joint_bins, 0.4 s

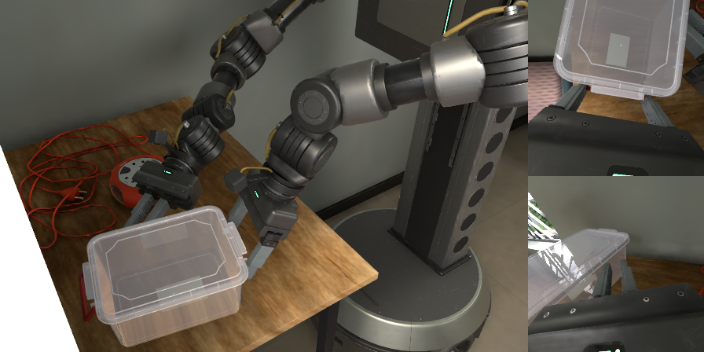R joints 57 6 -69 62 2 -23 -123, 787 54 102, 84 49 -24, 50 -86 -1, 16. L joints 105 25 -123 93 -45 -11 -38, 670 186 102, 48 -13 -87, -26 -97 0, 90. Torso joints 641. Camera 956 700 719, -43 -65 -62, -84 55 0

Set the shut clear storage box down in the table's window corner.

123 123 123 113 136 141 126 38 117 128 126 123 136 121 123 167 128
